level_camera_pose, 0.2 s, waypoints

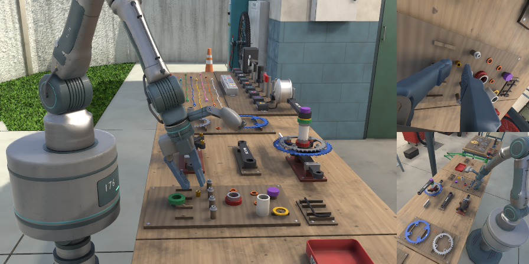R 1 467 997, 32 95 3, 95 -32 5, 24. Base. Camera 513, 0 32 95, 100 0 0
R500617499532595503595468505024 B500500500

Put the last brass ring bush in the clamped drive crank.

R500618499533595501594467504024
